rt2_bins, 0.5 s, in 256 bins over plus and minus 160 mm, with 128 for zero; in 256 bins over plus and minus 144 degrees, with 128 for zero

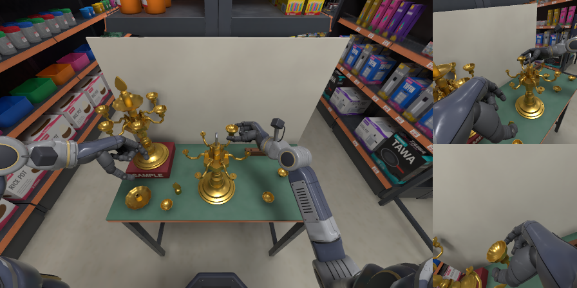R 577 -60 239, 28 90 -32, 95 -31 -5, 32, tips 15 14 124, 15 79 125, 6 44 74, -10 41 65, -21 39 59. L 386 212 292, -6 -52 -85, -90 40 -18, 32, tips 15 -14 124, 15 -79 125, 6 -43 74, -10 -40 66, -21 -39 59. Base. Head 0 47. Camera 113 1 673, 68 0 -73, 0 -100 0

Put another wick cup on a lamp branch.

0 116 95 140 128 128 128 168 128 128 128 128 128 128 128 128 128 128 127 128 128 128 128 128 128 128 128 128 128 170 128 128 128 128 128 128 128 128 128 128 128 128 128 128 128 128 128 128 128 128
